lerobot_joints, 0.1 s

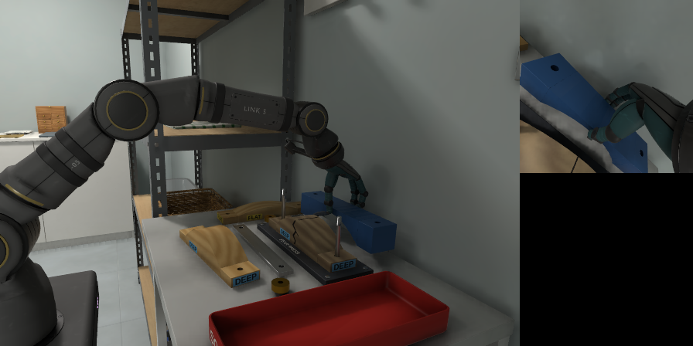R joints 1 40 -1 60 3 44 -3, 669 0 900, -1 0 -100, 100 0 -1, 50, tips 13 8 105, 18 70 105, 3 71 105. Torso joints 404. Base. Camera 229 -571 1118, 39 90 -20, 92 -40 1
{"j1.pos": 1.0, "j2.pos": 39.6, "j3.pos": -1.2, "j4.pos": 59.5, "j5.pos": 2.9, "j6.pos": 44.3, "j7.pos": -3.2, "grip.pos": 62, "thumb_x.pos": 12.8, "thumb_y.pos": 8.0, "thumb_z.pos": 104.6, "index_x.pos": 17.9, "index_y.pos": 70.0, "index_z.pos": 105.3, "middle_x.pos": 2.8, "middle_y.pos": 70.5, "middle_z.pos": 105.5, "t1.pos": 403.9, "forward.pos": 0.0, "left.pos": 0.0, "turn_left.pos": 0.0}

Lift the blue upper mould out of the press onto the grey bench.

{"j1.pos": 1.0, "j2.pos": 41.6, "j3.pos": -1.1, "j4.pos": 61.4, "j5.pos": 3.0, "j6.pos": 40.2, "j7.pos": -3.4, "grip.pos": 44, "thumb_x.pos": 15.9, "thumb_y.pos": 45.9, "thumb_z.pos": 93.6, "index_x.pos": 17.3, "index_y.pos": 43.5, "index_z.pos": 99.3, "middle_x.pos": 3.2, "middle_y.pos": 55.3, "middle_z.pos": 102.1, "t1.pos": 404.0, "forward.pos": 0.1, "left.pos": 0.0, "turn_left.pos": 0.0}
